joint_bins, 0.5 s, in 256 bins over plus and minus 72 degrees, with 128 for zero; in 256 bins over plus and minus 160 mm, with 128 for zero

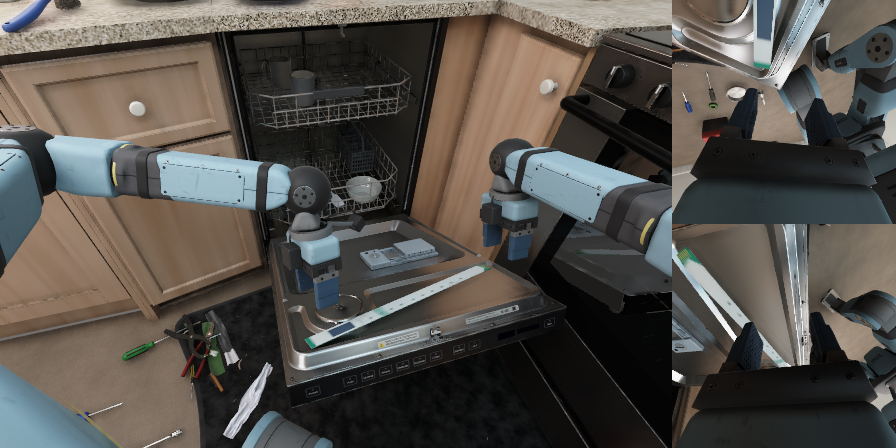R joints 81 -4 -102 38 94 -99 87, 710 -29 610, -29 -27 -92, -64 -66 39, 60. L joints 68 57 -86 119 96 -78 29, 423 236 627, -31 -26 -91, -44 -81 38, 60. Torso joints 15. Camera 140 41 1091, 64 36 -67, 49 -87 0

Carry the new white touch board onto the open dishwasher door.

done
